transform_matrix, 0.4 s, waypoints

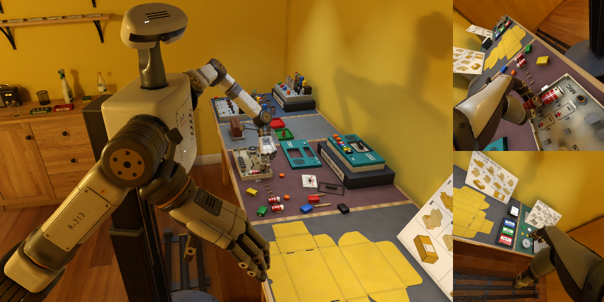R 326 -502 491, 0 0 -100, 100 0 0, 96, tips 15 -12 123, 21 106 124, 4 106 125, -13 107 122, -28 104 102. L 335 492 59, 2 0 -100, -26 97 0, 21, tips 15 -29 124, 24 -65 125, 6 -64 126, -10 -43 56, -22 -41 51. Base. Camera 408 -871 891, -16 86 -48, 99 16 -5
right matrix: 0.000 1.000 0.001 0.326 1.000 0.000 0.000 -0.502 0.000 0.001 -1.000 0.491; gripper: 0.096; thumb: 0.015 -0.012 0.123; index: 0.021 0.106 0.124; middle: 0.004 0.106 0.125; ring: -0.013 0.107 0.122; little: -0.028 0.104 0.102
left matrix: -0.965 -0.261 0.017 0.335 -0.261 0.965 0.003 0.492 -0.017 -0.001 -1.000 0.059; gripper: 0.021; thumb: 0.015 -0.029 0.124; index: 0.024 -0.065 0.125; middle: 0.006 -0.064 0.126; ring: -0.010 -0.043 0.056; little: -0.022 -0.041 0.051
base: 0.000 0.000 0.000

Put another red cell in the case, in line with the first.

left matrix: -0.965 -0.260 0.017 0.335 -0.260 0.966 0.005 0.492 -0.017 0.000 -1.000 0.048; gripper: 0.006; thumb: 0.015 -0.041 0.121; index: 0.023 -0.060 0.123; middle: 0.006 -0.058 0.123; ring: -0.011 -0.043 0.056
